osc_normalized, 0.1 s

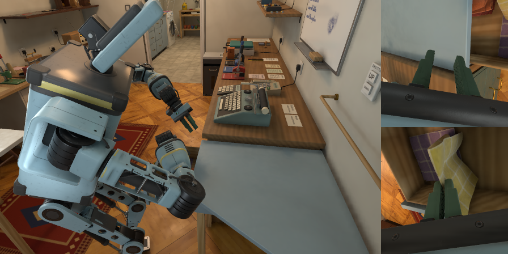R 323 96 738, 14 44 -89, -27 -84 -46, 4. L 429 171 858, 52 -43 -74, -57 47 -67, 30. Base. Camera 312 -733 1459, 10 83 -55, 99 -14 -4

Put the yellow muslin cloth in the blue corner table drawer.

[-0.011, -0.032, -0.011, -0.010, 0.007, 0.000, 0.99, 0.000, 0.000, 0.000, 0.000, 0.000, 0.000, 0.45, 0.000, 0.000, 0.000]
